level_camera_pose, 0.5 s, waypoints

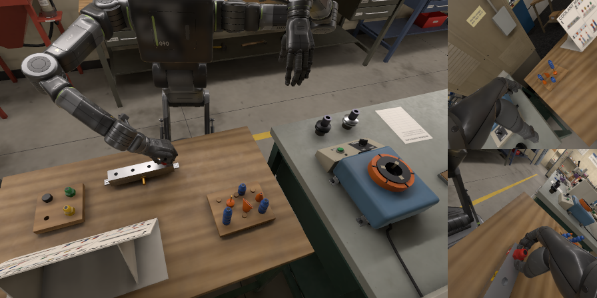R -180 741 528, -1 100 0, 91 1 41, 20, tips 16 29 124, 24 65 126, 6 64 125, -10 43 56, -22 41 51. L 210 418 648, 0 100 0, -7 0 100, 96, tips 15 12 123, 21 -106 124, 4 -106 125, -13 -107 122, -28 -104 102. Base. Camera 1640, 4 78 62, 100 -6 0
R455685382499600500591501541020t500500500i500500500m500500500r500500500l500500500 L553604412500600500493500600096t500500500i500500500m500500500r500500500l500500500 B500500500

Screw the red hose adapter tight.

R455685382500600501599500511005t502521493i498488496m500490496
